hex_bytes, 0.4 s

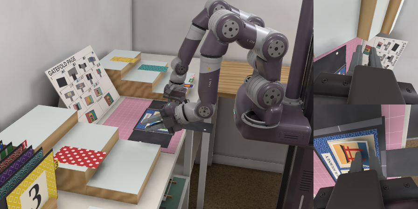R 80 685 1429, -11 99 4, 96 12 -24, 17. L -23 583 1109, -88 43 22, -41 -90 10, 17. Base. Camera 713, 1 41 91, 100 -2 0

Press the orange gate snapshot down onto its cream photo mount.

7FB83E8916A77EF801D0C800800800800800800D0C800800800
